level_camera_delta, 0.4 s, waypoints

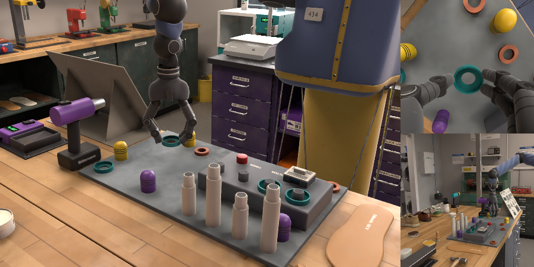R -86 454 1040, 0 100 0, 99 0 11, 47, tips 0 -35 176, 15 35 178, -15 35 178. Base. Camera 1428, 0 39 92, 100 0 0

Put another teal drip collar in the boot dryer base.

R600466386499505500485t500508498i500495499m500492499 B500500500
